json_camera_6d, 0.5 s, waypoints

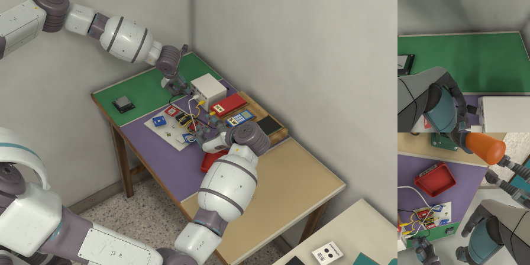R 18 -32 1419, -39 -64 66, -60 72 35, 12, tips 21 35 153, 23 81 155, 9 54 93. L -57 -160 1763, 58 58 57, 70 -1 -71, 0, tips 25 -48 134, 28 -64 136, 9 -56 78. Base. Camera 1234, 1 -68 -74
{"right": {"position": [0.018, -0.032, 1.419], "rotation": [0.702, 0.260, 0.663, -0.596, 0.723, 0.348], "gripper": 0.012, "thumb": [0.021, 0.035, 0.153], "index": [0.023, 0.081, 0.155], "middle": [0.009, 0.054, 0.093]}, "left": {"position": [-0.057, -0.160, 1.763], "rotation": [0.410, -0.814, 0.413, 0.702, -0.008, -0.712], "gripper": 0.000, "thumb": [0.025, -0.048, 0.134], "index": [0.028, -0.064, 0.136], "middle": [0.009, -0.056, 0.078]}, "base": [0.000, 0.000, 0.000]}

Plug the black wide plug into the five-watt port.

{"right": {"position": [0.019, -0.032, 1.419], "rotation": [0.702, 0.261, 0.663, -0.597, 0.723, 0.348], "gripper": 0.012, "thumb": [0.021, 0.035, 0.153], "index": [0.023, 0.082, 0.155], "middle": [0.009, 0.054, 0.093]}, "left": {"position": [-0.063, -0.164, 1.760], "rotation": [0.402, -0.816, 0.415, 0.706, -0.012, -0.708], "gripper": 0.000, "thumb": [0.026, -0.060, 0.127], "index": [0.030, -0.052, 0.128], "middle": [0.009, -0.055, 0.078]}, "base": [0.000, 0.000, 0.000]}
